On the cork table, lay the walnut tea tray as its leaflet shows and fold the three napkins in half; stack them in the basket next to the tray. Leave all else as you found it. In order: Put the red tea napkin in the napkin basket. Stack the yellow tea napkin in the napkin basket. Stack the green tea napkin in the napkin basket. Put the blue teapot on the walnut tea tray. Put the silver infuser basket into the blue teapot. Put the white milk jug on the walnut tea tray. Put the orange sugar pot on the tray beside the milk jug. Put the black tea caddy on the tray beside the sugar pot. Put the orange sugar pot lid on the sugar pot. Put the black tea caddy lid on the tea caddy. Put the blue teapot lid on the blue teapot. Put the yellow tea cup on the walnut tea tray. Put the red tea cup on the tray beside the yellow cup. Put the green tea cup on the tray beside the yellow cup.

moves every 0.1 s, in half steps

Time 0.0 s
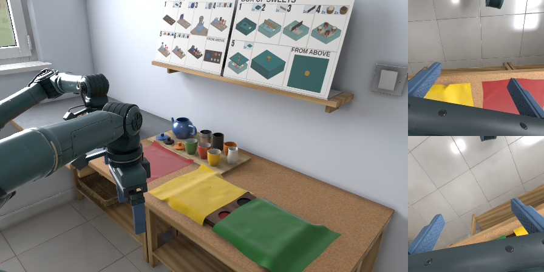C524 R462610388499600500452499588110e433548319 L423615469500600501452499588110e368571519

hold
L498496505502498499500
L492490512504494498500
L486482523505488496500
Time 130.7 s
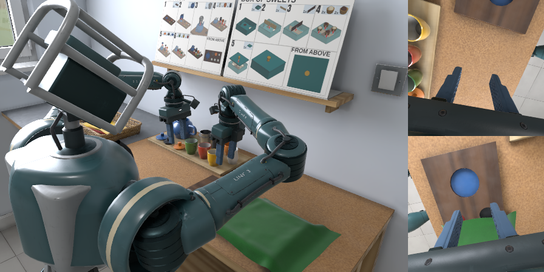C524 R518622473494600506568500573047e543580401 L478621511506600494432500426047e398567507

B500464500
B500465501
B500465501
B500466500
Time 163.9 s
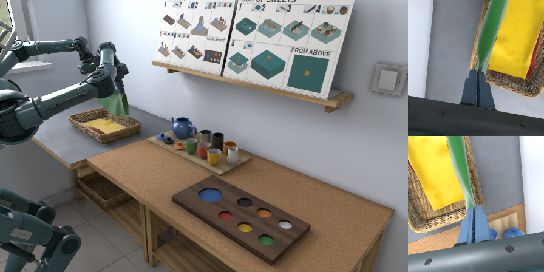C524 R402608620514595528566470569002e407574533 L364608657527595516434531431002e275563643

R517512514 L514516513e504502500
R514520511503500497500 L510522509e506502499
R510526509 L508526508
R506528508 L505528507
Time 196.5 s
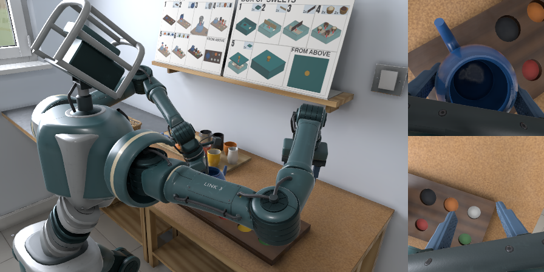C524 R568621445506597525597500477065e533592367 L508649477544590500502500400105e444570533

L500502500
L500502500
L500504500
L500504500
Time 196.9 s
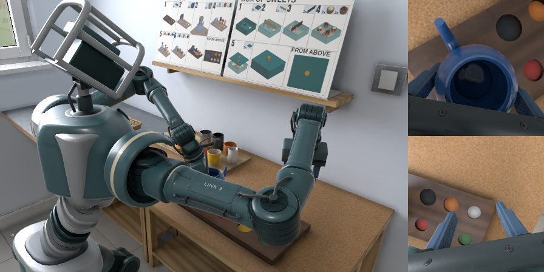C524 R568621445506597525597500477065e533592367 L508650477544590500502500400105e444570533

L500504500
L497504499
L497504499
L500504500
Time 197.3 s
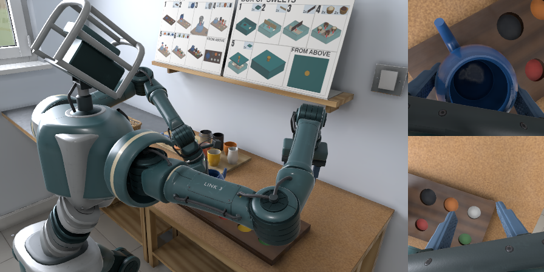C524 R568621445506597525597500477065e533592367 L508651477544590500502500400105e444571532

L500504500
L500504500
L500506500
L500498500500500500500
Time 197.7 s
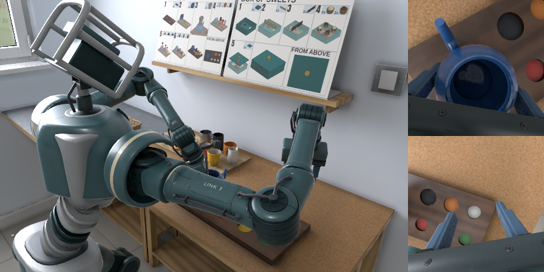C524 R568621445506597525597500477065e533592367 L508651477544590501502500400105e445571532

hold
hold
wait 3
L500498500498500501505
hold
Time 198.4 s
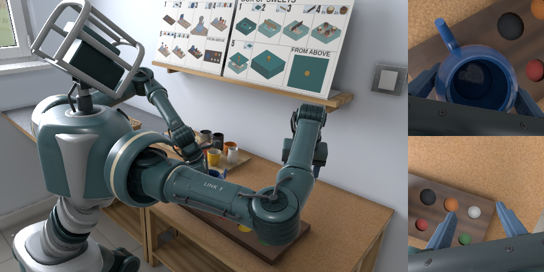C524 R568621445506597525597500477065e533592367 L508651477544590500502500400105e444571532

L500500500500500500510
hold
hold
hold
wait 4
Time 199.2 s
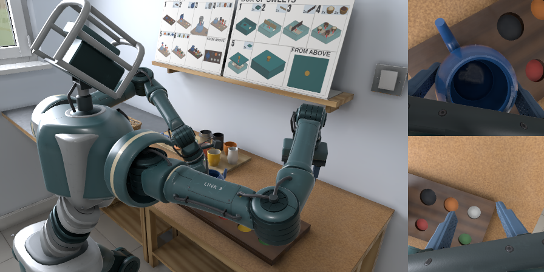C524 R568621445506597525597500477065e533592367 L508651477544590500502500400110e444571532

L497496499
L493488499
L489480500
L487474501
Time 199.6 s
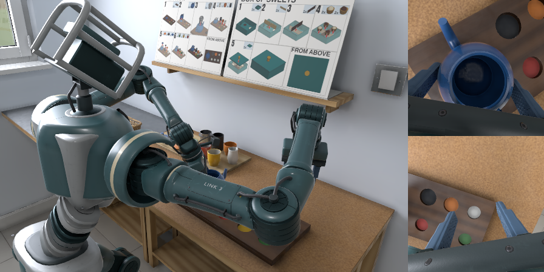C524 R568621445506597525597500477065e533592367 L507648477544590500502500400110e443570533

L486470502
L483466501
L482464499
L482464499
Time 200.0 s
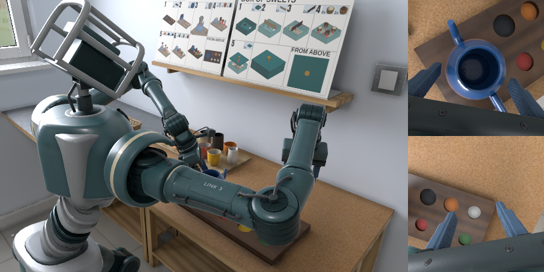C524 R568621445506597525597500477065e533592367 L503640477544590500502500400110e440565535

L485468500
L487474501
L491480500
L493486499
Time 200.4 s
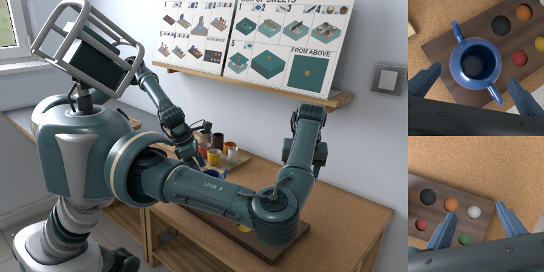C524 R568621445506597525597500477065e533592367 L500635476544590500502500400110e437562536

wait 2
L500500500
hold
L499498503
L498496512
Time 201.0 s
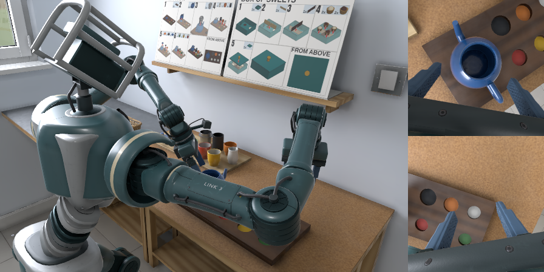C524 R568621445506597525597500477065e533592367 L500634477544590500502500400110e437562536

L499494522500500500494
L495490535
L492486547500500500490e464490529
L491482560
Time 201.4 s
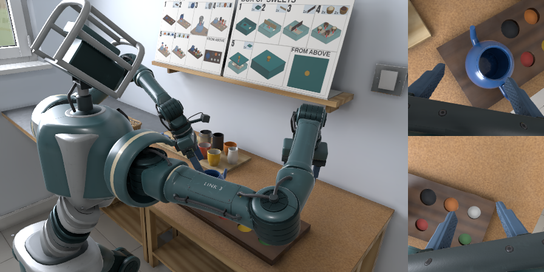C524 R568621445506597525597500477065e533592367 L499631486544590500502499400099e431561541

L492480567502500499495
L491480569
L491478569500500500495
L491480569
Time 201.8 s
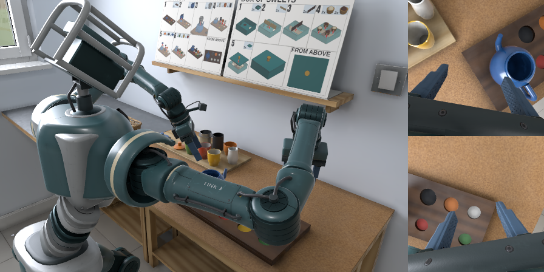C524 R568621445506597525597500477065e533592367 L496627501544590500502500400089e420561550

L491482569500500500497
L493488570501494502500
L495496574501488502496
L497502573501486502500
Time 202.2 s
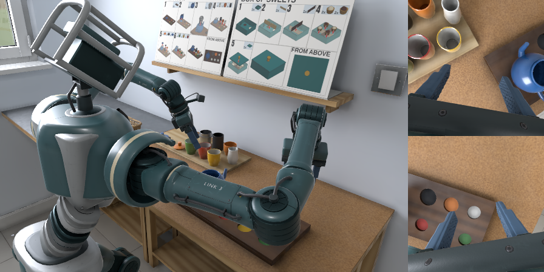C524 R568621445506597525597500477065e533592367 L495625515543590502506500400082e410563555

L497502573501486502497e469504514
L497502573501486502500
L495504574500484500497
L495504574500484500500
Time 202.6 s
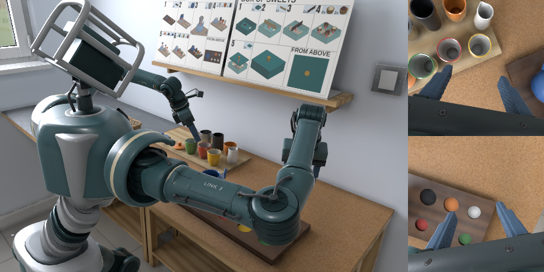C524 R568621445506597525597500477065e533592367 L493626533542590508519500402076e403565558

L498504575501486502497
L498502575501486502500
L497502573501486502497
L497504573501486502500
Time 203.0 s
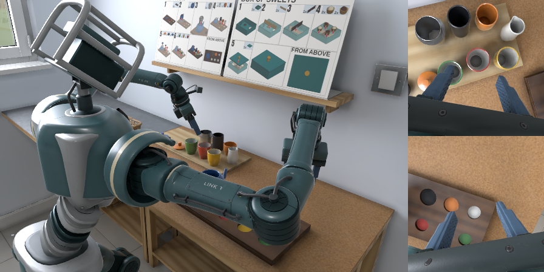C524 R568621445506597525597500477065e533592367 L493626550540591512529500404070e399568560

L497506573499486503500
L502510571500488500500
L512514569500492500500e505510502
L520520566500496500500
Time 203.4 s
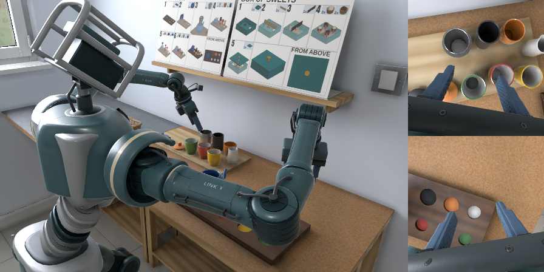C524 R568621445506597525597500477065e533592367 L493628564538591515536500407070e398571562

L526522561
L524522555
L521520548
L517514534
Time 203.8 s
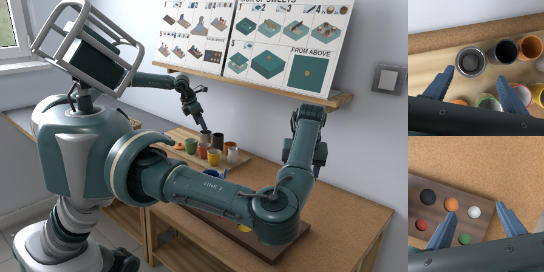C524 R568621445506597525597500477065e533592367 L498634577538591515536500407070e403576562

L510510524
L506504513
hold
hold
hold
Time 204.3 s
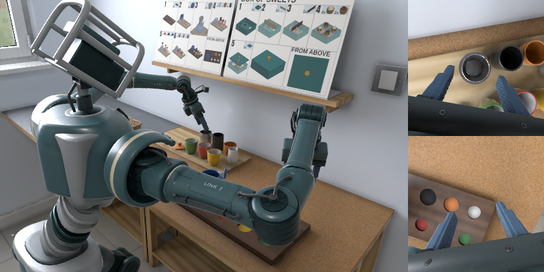C524 R568621445506597525597500477065e533592367 L500635580538591515536500407070e405577562

L501502502
L501504502
L503506501
L504508500
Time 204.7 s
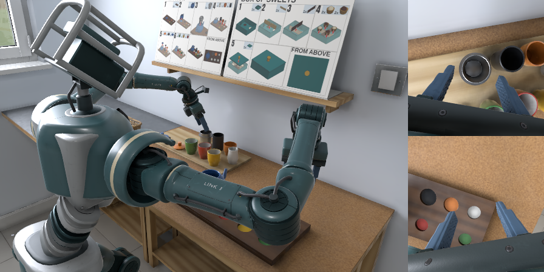C524 R568621445506597525597500477065e533592367 L500635580538591515536500407070e405578562

L504510500500500500497
L503512501
L503510503
L505510502
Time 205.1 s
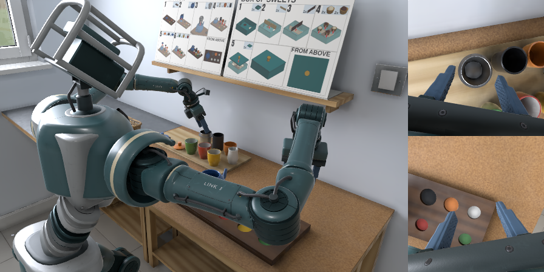C524 R568621445506597525597500477065e533592367 L501638580538591515536500407067e406579562

L505510502
L505510502
L504510500
L504510500
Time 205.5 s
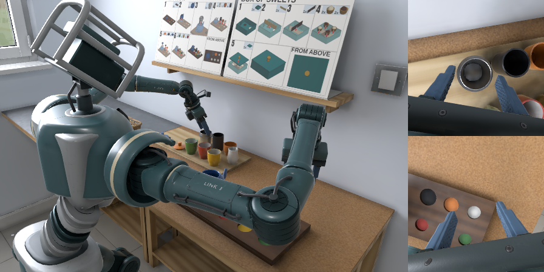C524 R568621445506597525597500477065e533592367 L502640581538591515536500407067e407580562

L505510502
L505510502
L503510503
L503508501
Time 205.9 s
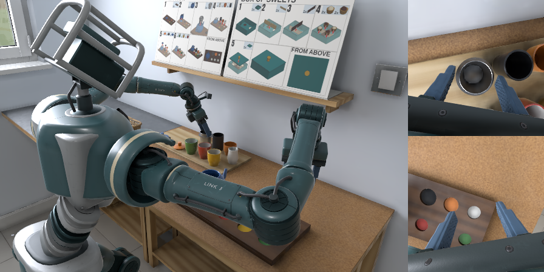C524 R568621445506597525597500477065e533592367 L503642581538591515536501407067e408581561

L503506501
hold
L500502500
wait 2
L500500500500500500491
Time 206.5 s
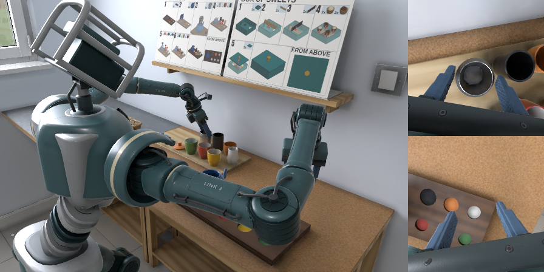C524 R568621445506597525597500477065e533592367 L503643581538591515536501407067e409582561

hold
hold
hold
L500500500498500501492
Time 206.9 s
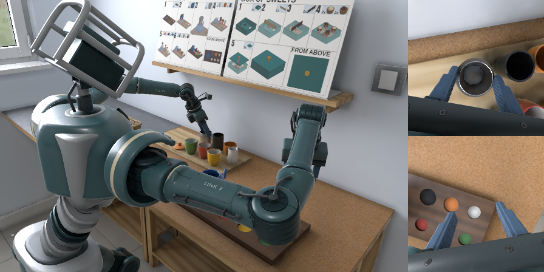C524 R568621445506597525597500477065e533592367 L503643581538591515536501407058e409582561

hold
hold
L500500500502500499490
hold
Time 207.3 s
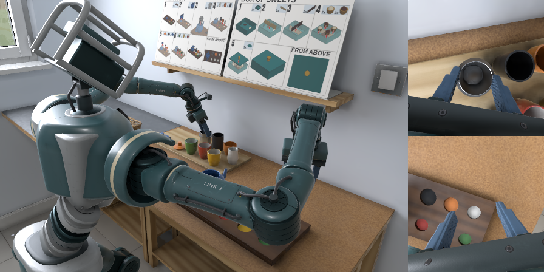C524 R568621445506597525597500477065e533592367 L503643581538591515536500407052e409582561

L500500500
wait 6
L500498500
L497496499
L497490499497500499500
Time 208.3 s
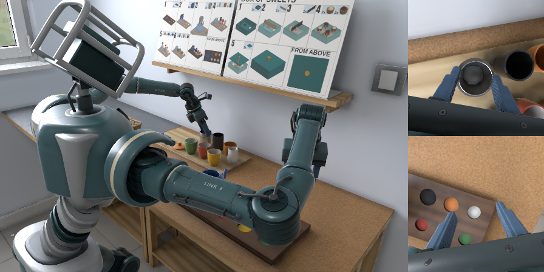C524 R568621445506597525597500477065e533592367 L503643581538591515536500407052e409582561

L497488499
L496488500
L495488498
L496490500
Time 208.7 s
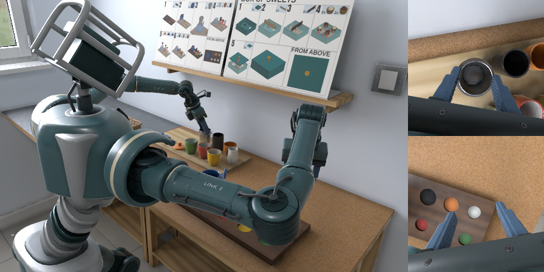C524 R568621445506597525597500477065e533592367 L502640581538591514536499407052e407581562

L498494501
hold
hold
hold
L497492497
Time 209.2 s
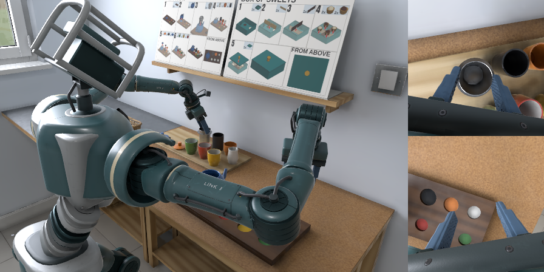C524 R568621445506597525597500477065e533592367 L502639581538591514536499407052e407580562

L492482497
L489470494
L483462492501498502500
L478456490
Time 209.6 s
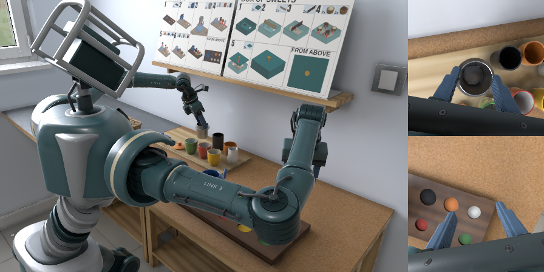C524 R568621445506597525597500477065e533592367 L499632579538591515537500407052e404577562

L476454484e473470499
L469458479e467470499
L464464472
L464470468
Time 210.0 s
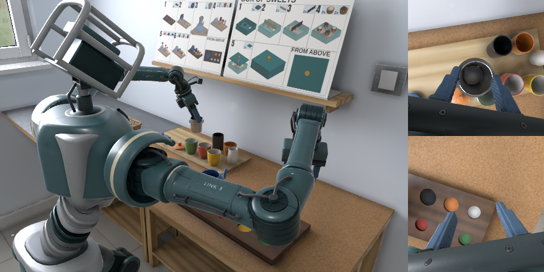C524 R568621445506597525597500477065e533592367 L492623574538591515537500407052e397571562

L469474463500502500500
L481480456500504500500
L491486449501506502500
L497492443501508502500
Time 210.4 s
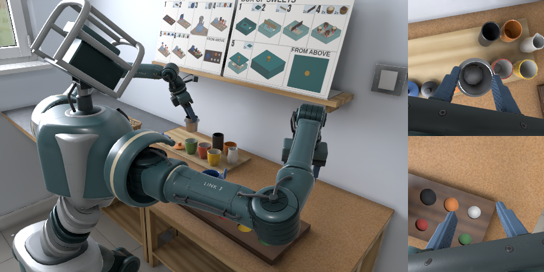C524 R568621445506597525597500477065e533592367 L488619563538591514534501406052e392568561

L502494440500508500500
L502494440500508500500
L502494440498508501500
L502494440498508501500
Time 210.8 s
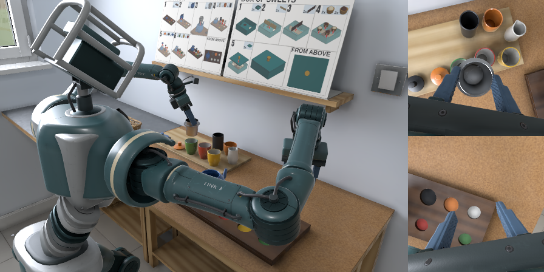C524 R568621445506597525597500477065e533592367 L489618550538592512529500404052e394566560

L502494440500508500500e513482490
L502494440500508500500
L502494440500506500500
L502494440500506500500
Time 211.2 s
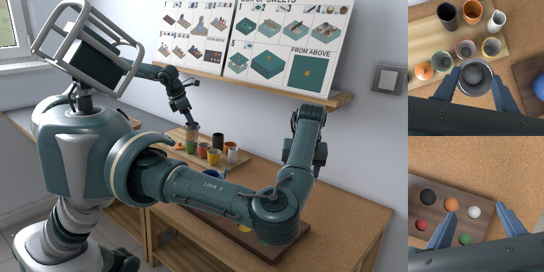C524 R568621445506597525597500477065e533592367 L489617538539591510524500403052e397562558

L502494440500508500500
L503494442500508500500
L503494442498508501500
L502494440498508501500
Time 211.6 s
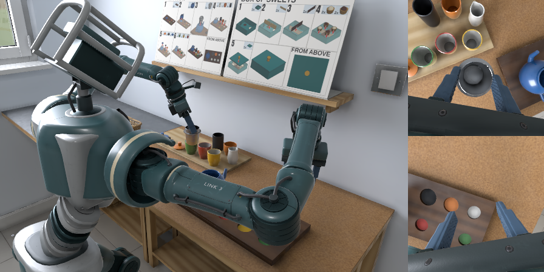C524 R568621445506597525597500477065e533592367 L490615524539592507518500402052e402560556

L502494440500508500500
L504494439499508498500
L507494440499508498500e528480479
L512498442
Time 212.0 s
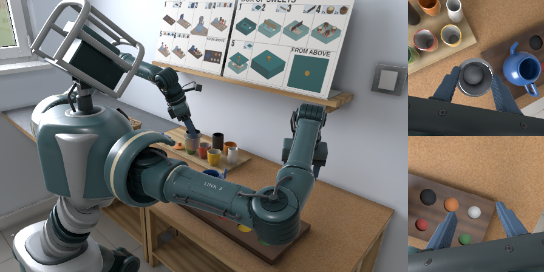C524 R568621445506597525597500477065e533592367 L492614510541591505512500401052e408556552

L516500445
L520500446
L524500446
L524502446
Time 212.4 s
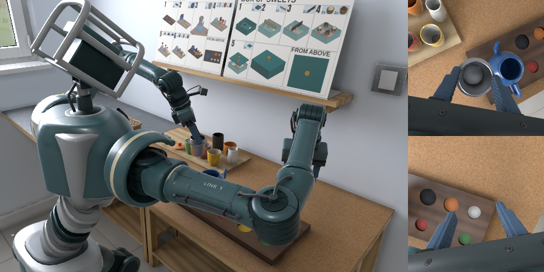C524 R568621445506597525597500477065e533592367 L497614498540591505512500401052e418553546

L524504446
L524504446
L524502446
L523502447
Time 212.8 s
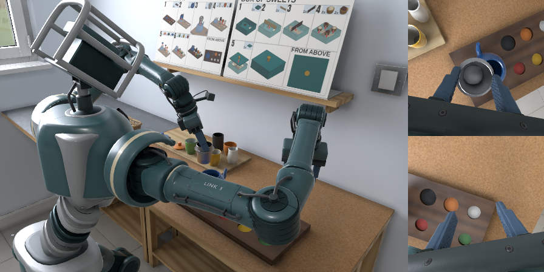C524 R568621445506597525597500477065e533592367 L502615486541591505512500401052e428552538

L522506449
L521514458
L519518468498500501500
L513518479
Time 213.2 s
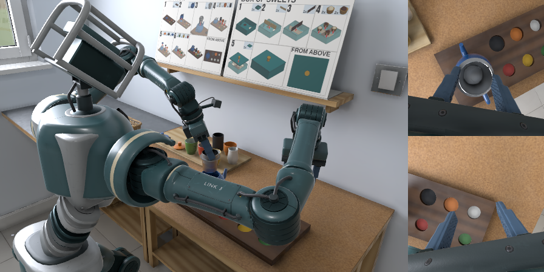C524 R568621445506597525597500477065e533592367 L507618478540591505512500401052e435553530

L507516486
L503510492
hold
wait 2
L500504500
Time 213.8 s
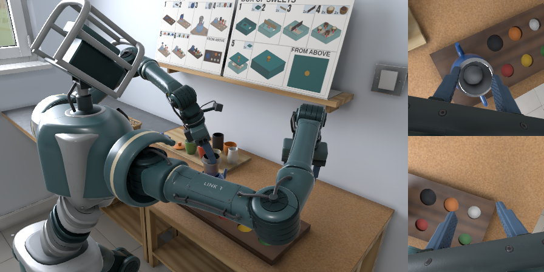C524 R568621445506597525597500477065e533592367 L508620476540591504512500401052e437554529

L498508501502502499500
L499510503
L499510503
L498512501
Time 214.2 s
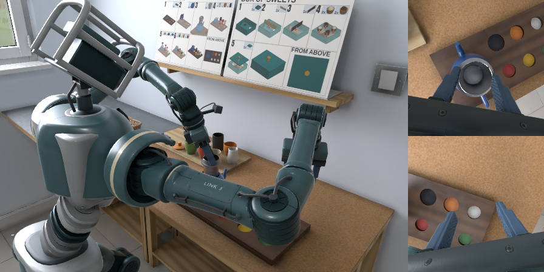C524 R568621445506597525597500477065e533592367 L507621477541591505511500401052e437554529

L498512501
L500510500
L500510500
L500510500
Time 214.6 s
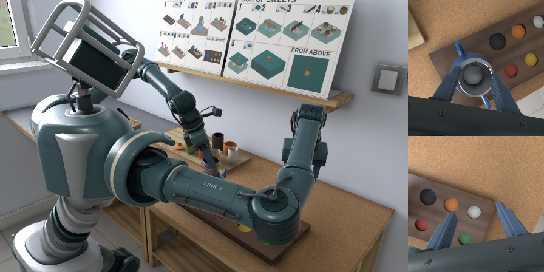C524 R568621445506597525597500477065e533592367 L507624477541591505511500401052e438555530

L500510500
L500510500
L500510500
L500510500
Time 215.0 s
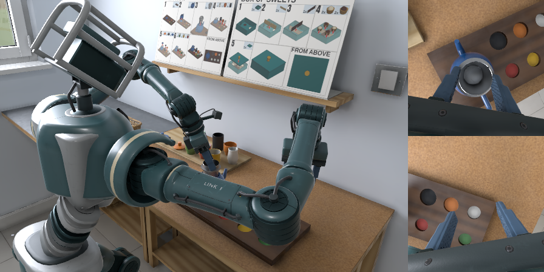C524 R568621445506597525597500477065e533592367 L507626477541591505511500401052e438556530

L500512500e502498495
L500510500
L499510498
L500510500
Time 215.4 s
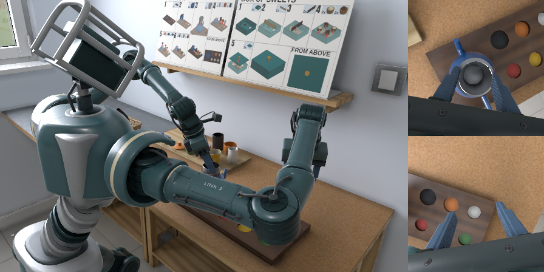C524 R568621445506597525597500477065e533592367 L507628477541591505511500401052e439556529

L500510500
L500510500
L500510500
L500510500
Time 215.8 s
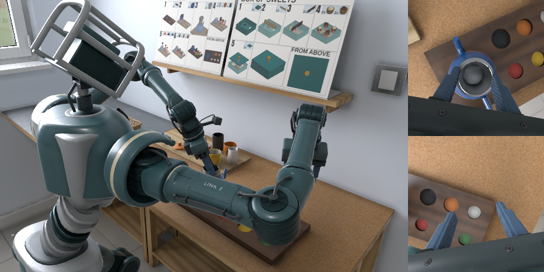C524 R568621445506597525597500477065e533592367 L507631477541591505511500401052e440557529

L500510500
L500510500
L500512500
L500500500
